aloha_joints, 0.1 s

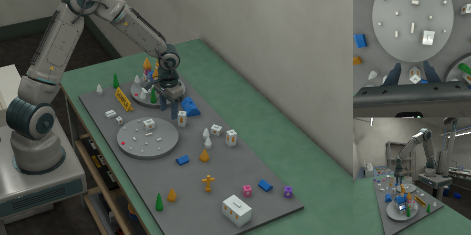R joints -29 34 -30 110 26 42 -28, 542 59 927, 0 0 -100, -20 98 0, 52. Torso joints 542. Base. Camera -89 -1307 2052, 35 71 -61, 90 -44 0
[-0.514, 0.595, -0.531, 1.927, 0.452, 0.730, -0.488, 0.48, 0.542, 0.000, 0.000, 0.000]

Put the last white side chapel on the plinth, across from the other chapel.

[-0.399, 0.667, -0.486, 1.766, 0.429, 0.805, -0.617, 0.48, 0.542, 0.000, 0.000, 0.000]
